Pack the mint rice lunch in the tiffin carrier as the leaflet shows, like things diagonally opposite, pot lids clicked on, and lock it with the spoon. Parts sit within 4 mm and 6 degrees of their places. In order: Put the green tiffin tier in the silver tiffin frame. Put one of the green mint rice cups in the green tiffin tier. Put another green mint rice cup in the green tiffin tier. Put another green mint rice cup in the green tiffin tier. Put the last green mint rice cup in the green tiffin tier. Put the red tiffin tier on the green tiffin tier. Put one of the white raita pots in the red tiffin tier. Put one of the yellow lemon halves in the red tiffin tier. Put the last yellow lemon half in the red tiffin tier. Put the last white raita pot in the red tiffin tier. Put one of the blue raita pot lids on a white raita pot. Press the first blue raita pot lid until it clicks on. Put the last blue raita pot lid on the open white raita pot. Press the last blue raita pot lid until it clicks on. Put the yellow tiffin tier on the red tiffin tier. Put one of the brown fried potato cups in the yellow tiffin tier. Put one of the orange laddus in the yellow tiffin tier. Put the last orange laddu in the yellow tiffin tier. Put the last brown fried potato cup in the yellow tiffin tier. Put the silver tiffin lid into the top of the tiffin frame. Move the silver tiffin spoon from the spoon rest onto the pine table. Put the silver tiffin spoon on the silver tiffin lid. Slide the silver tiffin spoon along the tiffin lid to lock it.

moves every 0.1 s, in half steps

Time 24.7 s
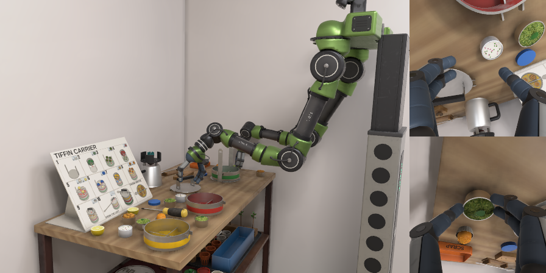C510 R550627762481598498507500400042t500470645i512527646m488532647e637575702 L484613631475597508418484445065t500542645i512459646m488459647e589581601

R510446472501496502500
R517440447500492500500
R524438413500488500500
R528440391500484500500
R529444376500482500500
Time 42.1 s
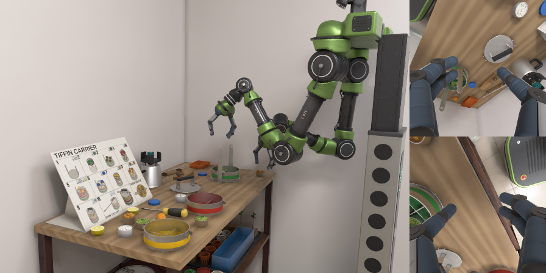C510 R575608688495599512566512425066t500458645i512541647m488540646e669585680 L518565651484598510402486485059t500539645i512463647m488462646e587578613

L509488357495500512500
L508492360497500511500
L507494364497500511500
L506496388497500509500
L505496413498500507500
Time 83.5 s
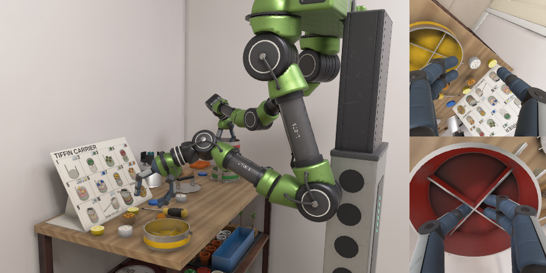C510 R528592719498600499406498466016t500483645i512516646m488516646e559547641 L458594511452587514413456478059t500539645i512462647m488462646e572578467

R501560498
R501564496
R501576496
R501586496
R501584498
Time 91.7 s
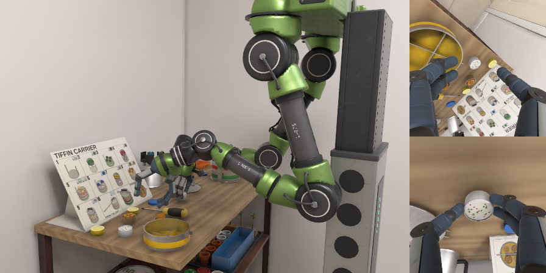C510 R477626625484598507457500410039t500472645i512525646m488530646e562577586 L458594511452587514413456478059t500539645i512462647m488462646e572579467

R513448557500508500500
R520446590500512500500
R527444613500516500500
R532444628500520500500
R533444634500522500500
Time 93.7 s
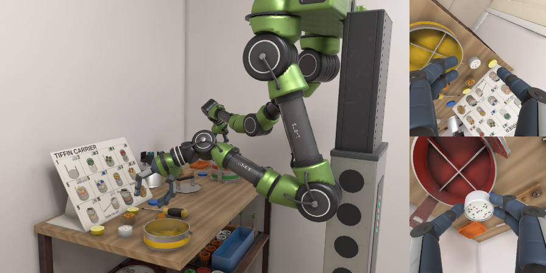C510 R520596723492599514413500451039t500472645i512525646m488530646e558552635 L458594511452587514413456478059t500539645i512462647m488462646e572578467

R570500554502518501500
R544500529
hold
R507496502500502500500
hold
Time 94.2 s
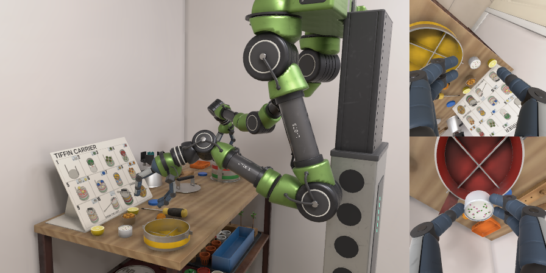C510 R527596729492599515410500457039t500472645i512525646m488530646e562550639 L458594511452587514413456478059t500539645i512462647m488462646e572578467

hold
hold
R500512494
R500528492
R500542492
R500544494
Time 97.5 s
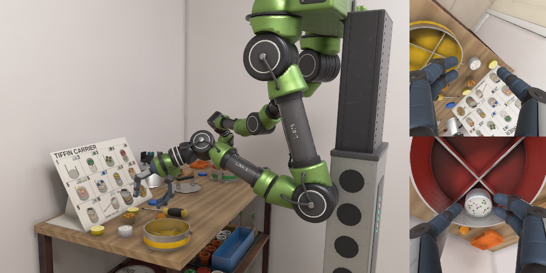C510 R527610728492599515410500457048t500467645i512532646m488532647e562551639 L456595512454588512412457478059t500539645i512462647m488462646e569580469

R500404485499494498500 L418556547489492476500
R503392468495484497500 L404560556487490470500
R506388444493474496500t500496500i500504501m500504500 L395556560487490469500
R512396419490464495500 L391552561488488466500
R514412400489458493500i500503500m500503500 L391548561488488466500
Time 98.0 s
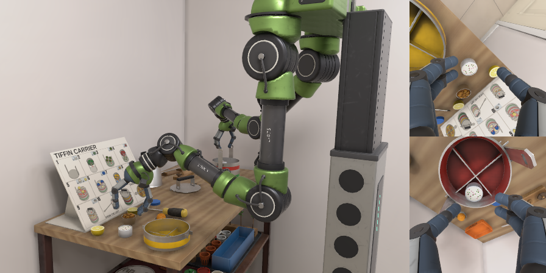C510 R527590721492599511416500446053t500464645i512535647m488535647e563556634 L437607523472596501407473475059t500539645i512462647m488462646e540585485

R514434385489454493500 L388544560490488467500
R514452377489452493500 L390540558490490467500
R514470371491452492500 L395534554493490469500
R515482366491452492500 L406528549493490471500
R514494363493452492500 L426520539496492478500
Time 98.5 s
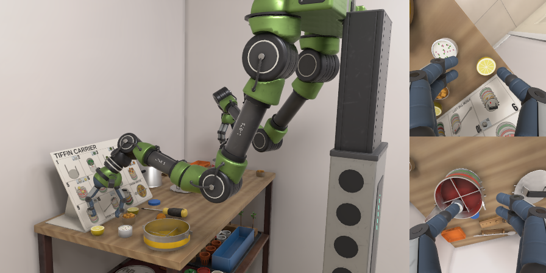C510 R530580696495600504438500422056t500463645i512536646m488536647e567568621 L416616536495600493405493469059t500539645i512462647m488462646e509578503

R514502358494450493500 L447514526497494484500
R514508356496450493500 L471508515
R514512356498450494500
R512514359499452496500 L498500501
R511516367499456496500
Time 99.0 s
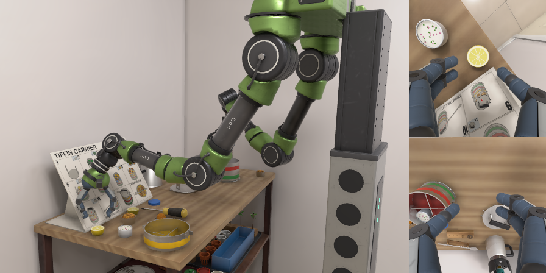C510 R532581668499600501468500405056t500463645i512536646m488536647e576578602 L409618539503600491406500467059t500539645i512462647m488462646e499572508

R509514389499464498500
R508510414499472498500
R506506448
R503502474498490499500
hold
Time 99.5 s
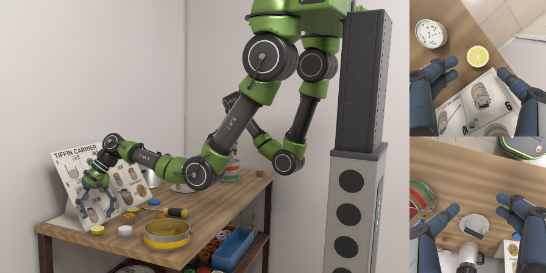C510 R533584651500600501486501401056t500463645i512536646m488536647e583583591 L409618539502600491406500467059t500539645i512462647m488462646e499572508

hold
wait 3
R502500499
hold
hold
R502500499 L501514498
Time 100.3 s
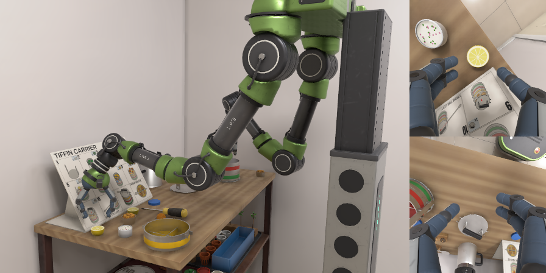C510 R533584651500600500487500401056t500463645i512536646m488536647e583582592 L409618539502600491406499467059t500539645i512462647m488462646e499572508

L501532496
L500544494
L501546496
L501542498
L502538499502500499500
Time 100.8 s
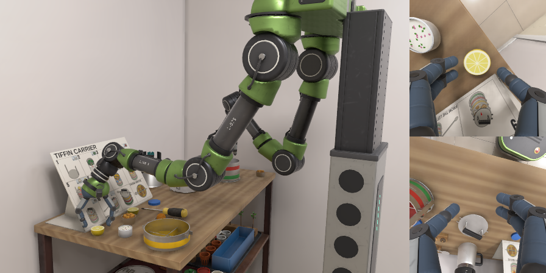C510 R533584651500600500487500401056t500463645i512536646m488536647e583582592 L409627539503600491406500467059t500539645i512462647m488462646e500572507

L502526499
hold
L502504499500500500500
Lt500496500i500504500m500504500
L502498499t500488500i500512500m500512500
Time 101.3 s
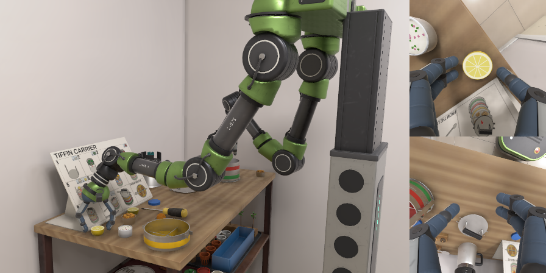C510 R533584651500600500487500401056t500463645i512536646m488536647e583582592 L409629539503600492406500467056t500537645i512464647m488464646e500572507

Li500512500
Lt500488500i500512500m500512500
Lt500496500i500503500m500504500
Lt500498499i500503499m500499500
Lt500496498i500506498m500500499
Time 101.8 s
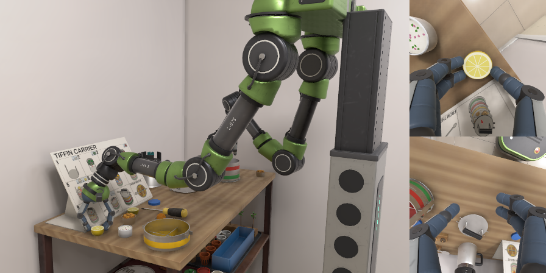C510 R533584651500600500487500401056t500463645i512536646m488536647e583582592 L409629539503600492406500467039t500528645i512471647m488474646e499572507

hold
Lt500493499i500508498m500504499
Lt500494499
Lm500502500
Li500508498
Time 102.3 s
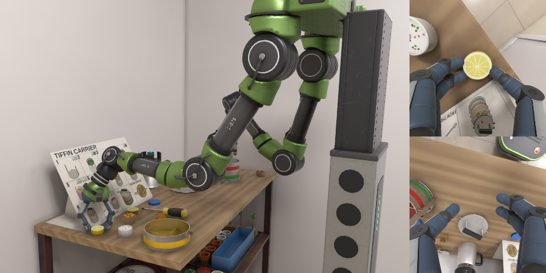C510 R533584651500600500487500401056t500463645i512536646m488536647e583582592 L409629539503600492406500467036t500527645i512472647m488476646e500572507

hold
hold
L502480499
L504462501500502500500
L519444509500508500500
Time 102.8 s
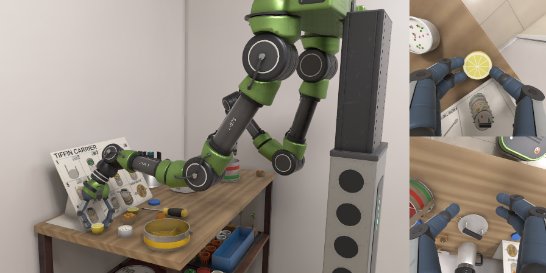C510 R533584651500600500487500401056t500463645i512536646m488536647e583582592 L409626539503600492406500467036t500527645i512472647m488476646e500572507

L537436518500516500500
L557432529500524500500
L567432535500528500500
L560438532500526500500
L547452524500520500500
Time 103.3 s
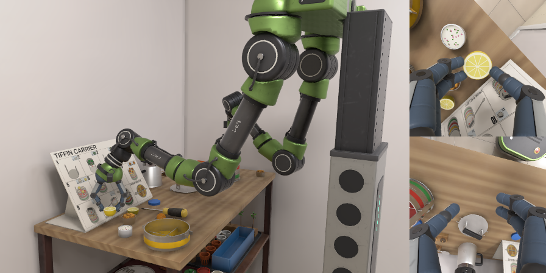C510 R533584651500600500487500401056t500463645i512536646m488536647e583582592 L420613545501600491401500483036t500527645i512472647m488476646e507576506

L529470512499512498500
L514486504
hold
hold
hold
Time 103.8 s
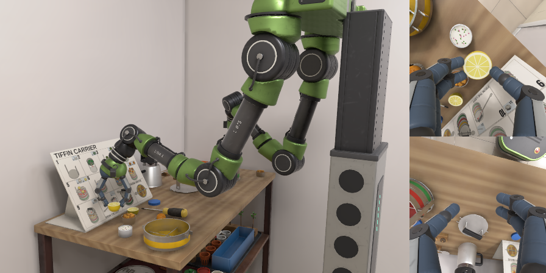C510 R533584651500600500487500401056t500463645i512536646m488536647e583582592 L422611546502600491401500487036t500527645i512472647m488476646e508576506

B500499499
B500497493
B501492482
B501486468
B502480455
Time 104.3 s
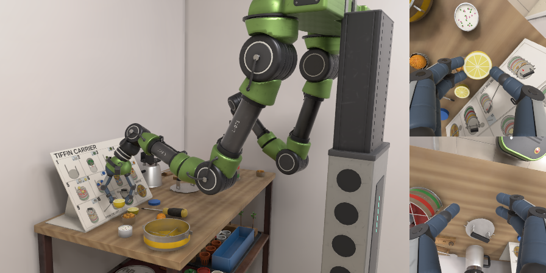C510 R542584657501600500481500402056t500463645i512536646m488536647e587582594 L425611559501600491400501493036t500527645i512472647m488476646e509576513

R506502506 B502475443
L506496504 B502471433
B501469426
B501467422
B501466420
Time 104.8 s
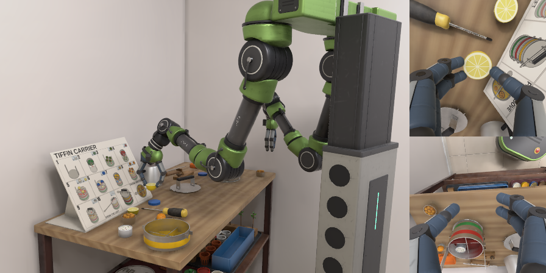C510 R587584678500600500457500410056t500463645i512536646m488536647e613583605 L449611612499600491402501518036t500527645i512472647m488476646e517576544

B501465420
B501467423
B502469428
B502473436
B501477446
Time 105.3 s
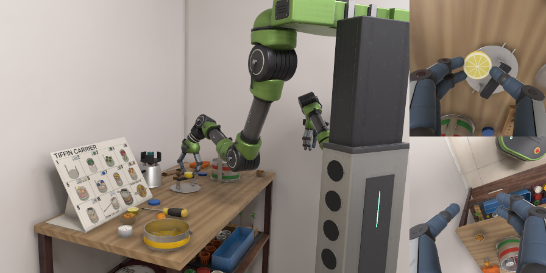C510 R636584686500600499436500423056t500463645i512536646m488536647e643583609 L486610658496600491409500542036t500527645i512472647m488476646e535576575

B501482457
B501488470
B501494484
hold
hold
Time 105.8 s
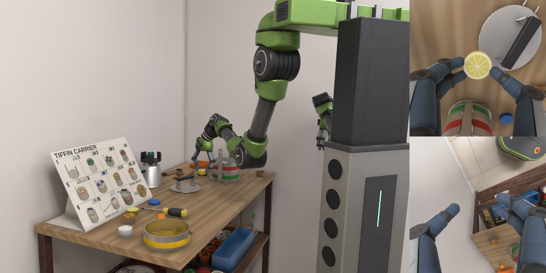C510 R650584686500600500430500429056t500463645i512536646m488536647e654582608 L498610668496600492413500549036t500527645i512472647m488476646e543576585

hold
hold
hold
L503496502
L500486517500506500500
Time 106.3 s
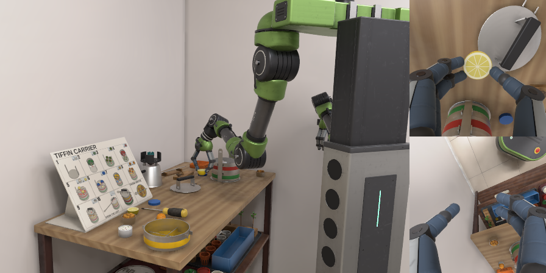C510 R650584686500600500430500428056t500463645i512536646m488536647e654582608 L498610669496600492413500549036t500527645i512472647m488476646e543576585

L500472537500512500500
L498454563500520500500
L500440584500524500500
L502432598500528500500
L507428605500530500500
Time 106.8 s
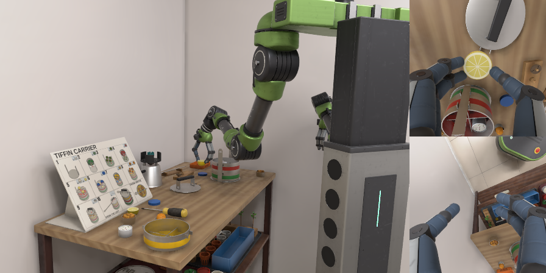C510 R650584686500600500430500428056t500463645i512536646m488536647e654582608 L498601684495600492421501561036t500527645i512472647m488476646e541570596

L512428608500532500500
L519432609503532500500
L529440611503532500500
L541450610503534500500
L559466606503534500500
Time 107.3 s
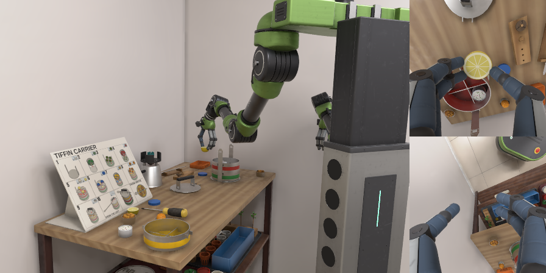C510 R650584686500600500430500428056t500463645i512536646m488536647e654583608 L504589707493600493437501578036t500527645i512472647m488476646e539556613

L571486595503534500500
L581514572503532500500
L581534545502530501500
L568544516502524501500
L549542494502518501500
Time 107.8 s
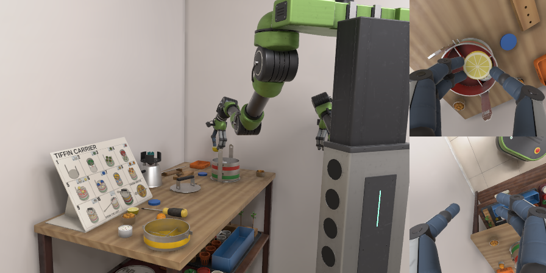C510 R650584686500600500430500428056t500463645i512536646m488536647e654583608 L519593718492600495455500589036t500527645i512472647m488476646e544549621

L527528487
L511514488501506498500
L505502494501502498500m500502499
L501500496
hold
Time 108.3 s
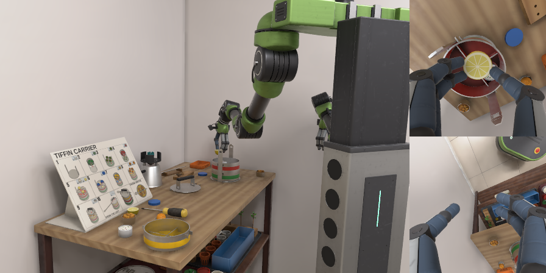C510 R650584686500600500430500428056t500463645i512536646m488536647e654583608 L521596717492600496458500591036t500527645i512472647m488477645e546552618

L500498497
hold
hold
L498496496
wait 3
L497514498
L495530496
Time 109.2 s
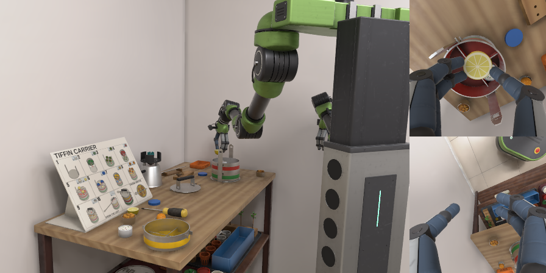C510 R650584686500600500430500428056t500463645i512536646m488536647e654583608 L521596717492600496458500591035t500527645i512472647m488477645e546552618

L495544496
L498548496
L500548497
L500548497
L500546497
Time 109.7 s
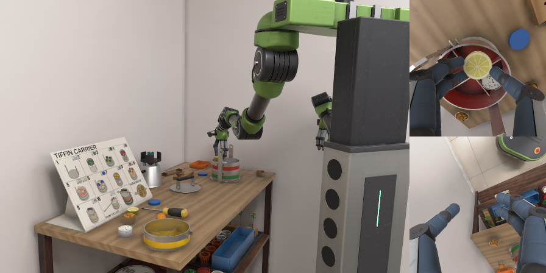C510 R650584686500600500430500428056t500463645i512536646m488536647e654583608 L520605717492600496458500591035t500527645i512472647m488477645e546553617

L500544497
L501538496
L500532497t500496499i500506499m500501500
L500520497t500499500i500502500
Lt500501500i500499500m500499500
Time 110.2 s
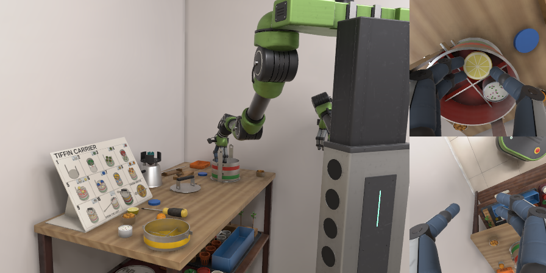C510 R650584686500600500430500428056t500463645i512536646m488536647e654583608 L520614717492600496458500591036t500527645i512472647m488477645e546553617

Lt500502500i500498500m500498500
Lt500503500i500497500m500496500
hold
Lt500502500m500497500
Lm500497501
Lt500501500m500497501
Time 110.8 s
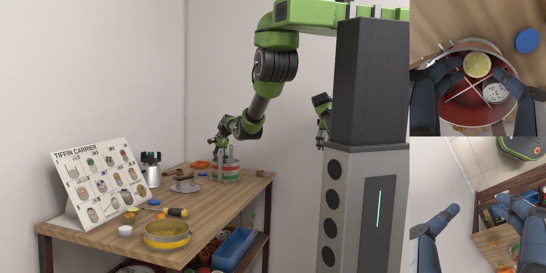C510 R650584686500600500430500428056t500463645i512536646m488536647e654583608 L520614717492600496458500591045t500531645i512468647m488471646e545553617

Lt500501500m500497501
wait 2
Lm500498500
L500484497
L500462497
L501432498
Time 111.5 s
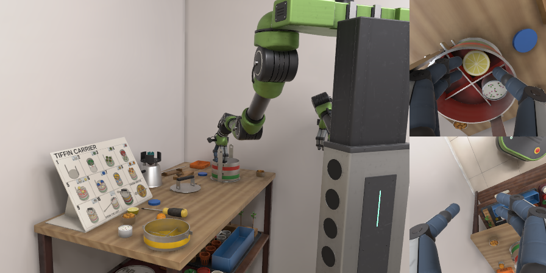C510 R650584686500600500430500428056t500463645i512536646m488536647e654583608 L520611717492600496458500591046t500532645i512468647m488469646e545553617

L501408498
L501386496
L499370494
L498358493500498500500
L494354491498496499500
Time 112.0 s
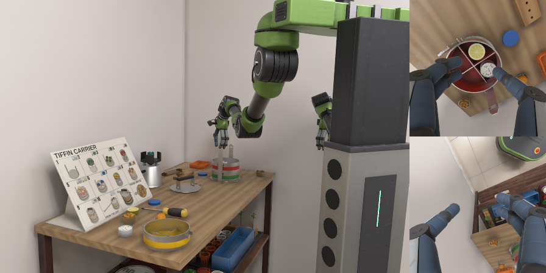C510 R650584686500600500430500428056t500463645i512536646m488536647e654583608 L520587717492600497458499591046t500532645i512468647m488468646e545552618

L492352487498494499500
L489352482498492499500
L483356472500490497500t500507500i500494499m500494500
L474360461500486497500
L462374444500478497500i500495500
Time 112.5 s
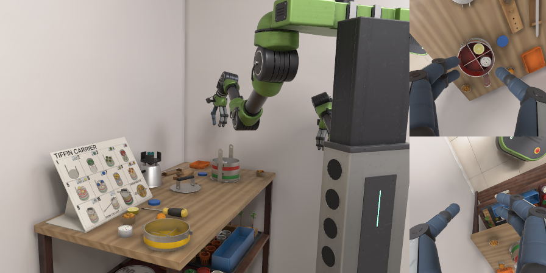C510 R650584686500600500430500428056t500463645i512536646m488536647e654583608 L517558712494600496451500587056t500537645i512464646m488464646e543545624

L447396423501470496500
L436432402501466496500
L426472388502462494500
L424508381502462494500
L422534380504462495500
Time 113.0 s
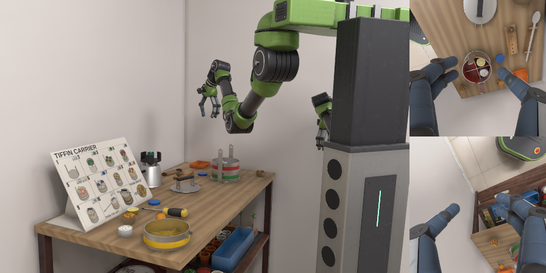C510 R650584686500600500430500428056t500463645i512536646m488536647e654583608 L503548692498600497432501573059t500539645i512462647m488463646e536547620

L424552384502466497500
L426562385502468497500
L429568388502468497500
L431570389502470497500
L431572389502470497500
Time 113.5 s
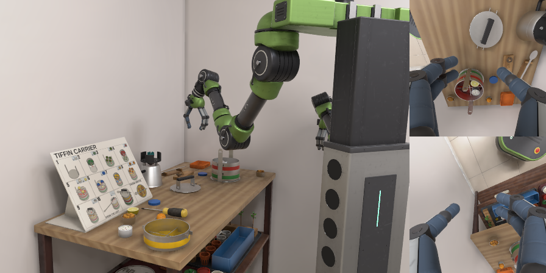C510 R650584686500600500430500428056t500463645i512536646m488536647e654582608 L488561670501600500417501555059t500539645i512462647m488463646e530562604

L432572390503472500500
L432574390503472500500
L434574391503472500500
L434574391504472498500
L434574391504472498500
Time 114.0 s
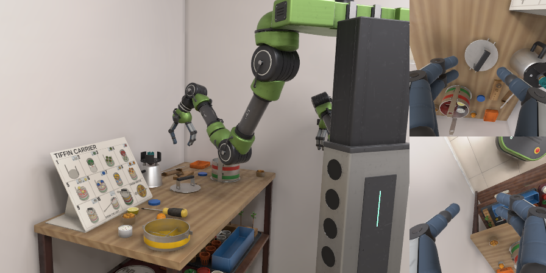C510 R650584686500600500430500428056t500463645i512536646m488536647e654582608 L474576648502600503407501538059t500539645i512462647m488463646e529572586

L432572390503472500500
L432572390503472500500
L434570391503472500500
L434570391504472501500
L433570388504474501500
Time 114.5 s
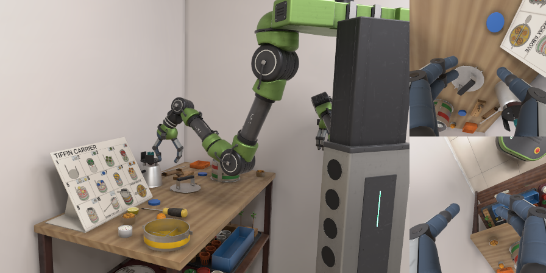C510 R650584686500600500430500428056t500463645i512536646m488536647e654582608 L459591626502600506402501519059t500539645i512462647m488463646e530578571

L433568388503474502500
L433566388503472502500
L433566388503472502500
L432566387503472502500
L433564386503472502500
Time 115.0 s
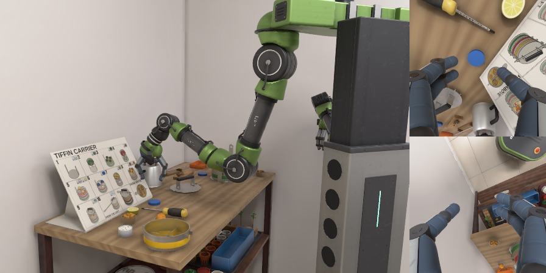C510 R650584686500600500430500428056t500463645i512536646m488536647e654582608 L445605604500600509400500500059t500539645i512462647m488463646e532581561

L433562386503472502500
L435560390503472502500
L441552401503474502500
L452540420502478501500
L467526443502484501500
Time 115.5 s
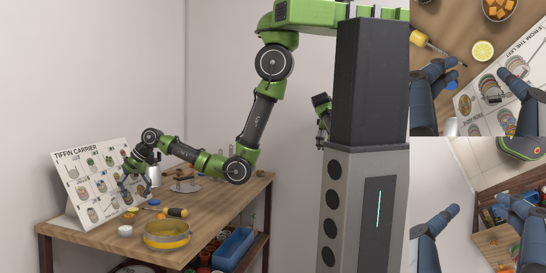C510 R650584685500600500430500428056t500463645i512536646m488536647e654582608 L432616584498599511402500482059t500539645i512462647m488463646e531581556

L484514468
hold
hold
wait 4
L504498501
hold
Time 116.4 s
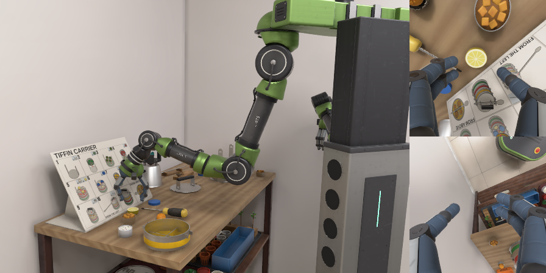C510 R650584686500600500430500428056t500463645i512536646m488536647e654582608 L430618582497599512402500479059t500539645i512462647m488463646e530581555

hold
hold
hold
L504516498
L504534498
L504548498
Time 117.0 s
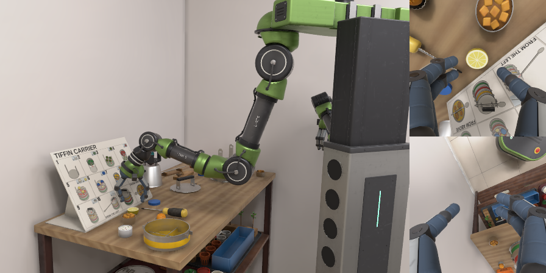C510 R650584686500600500430500428056t500463645i512536646m488536647e654582608 L431620582498599511402500479059t500539645i512462647m488463646e531581555

L501548498
L501546498
L501538498
L503526500
hold
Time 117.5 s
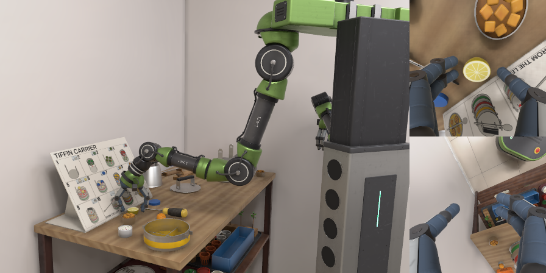C510 R650584686500600500430500428056t500463645i512536646m488536647e654582608 L431629582498599511402500479059t500539645i512462647m488463646e532582554

hold
Lt500496500i500504500m500504500
L501498498t500488500i500512500m500512500
Li500512500
Lt500488500i500512500m500512500
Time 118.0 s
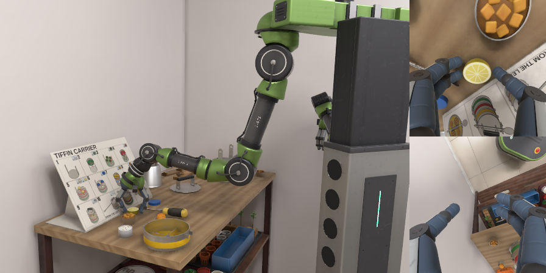C510 R650584686500600500430500428056t500463645i512536646m488536647e654582608 L431629582497599511402500479042t500530645i512471647m488471646e532582554

Lt500500499i500500499m500499500
Lt500498499i500500499m500502499
Lt500496498i500500499m500505498
hold
Lt500495499i500503499m500506499
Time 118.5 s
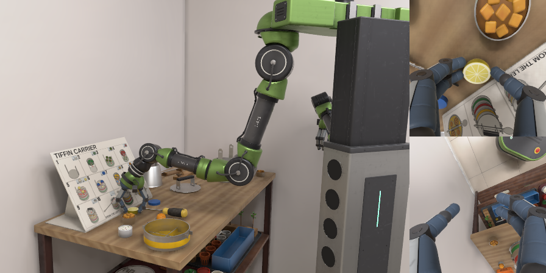C510 R650584686500600500430500428056t500463645i512536646m488536647e654582608 L431629582497599511402500479038t500528644i512474646m488471646e532582554

Li500503500
hold
Lm500507499
Lt500495500
L503488500
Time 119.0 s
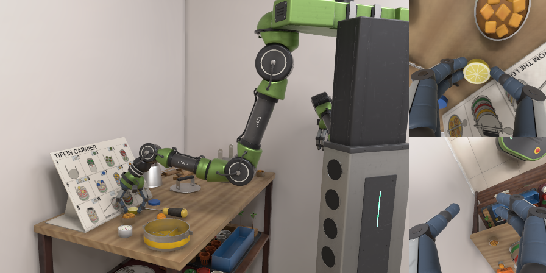C510 R650584686500600500430500428056t500463645i512536646m488536647e654582608 L431629582497599511402500479036t500527645i512476646m488472646e532582554

L504470501
L510450513500504500500t500494499i500503500m500508499
L523434532500510500500
L540426557500518500500
L556424579500524500500
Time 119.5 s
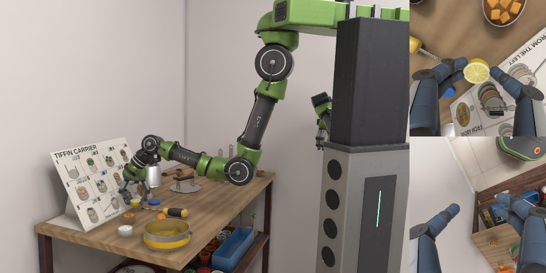C510 R650584685500600500430500428056t500463645i512536646m488536647e654582608 L434620586498599511401500483036t500527645i512477646m488472647e533582555

L567424594500528500500
L574426602500528500500
L574430605501530498500
L576432606501530498500
L575436608501532498500
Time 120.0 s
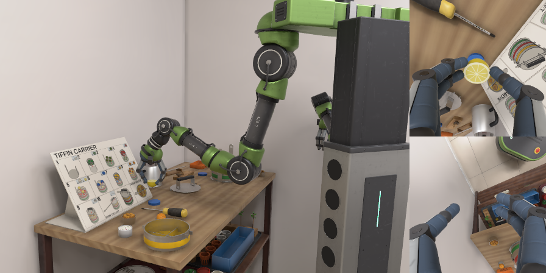C510 R650584686500600500430500428056t500463645i512536646m488536647e654582608 L448606606500599511400500503035t500527645i512477646m488472647e535582559

L576438609501532498500
L578440610501532498500
L578442610501530498500
L579444611500530500500
L579448611500532500500
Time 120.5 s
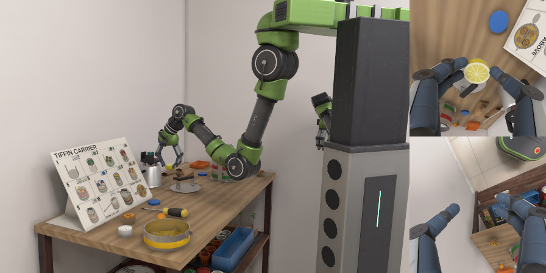C510 R650584686500600500430500428056t500463645i512536646m488536647e654582608 L464594629503599511403500525035t500527645i512477646m488472647e535581567

L579450611501532498500
L581454612501532498500
L581456612501532498500
L581458615501532498500
L583462614501534498500
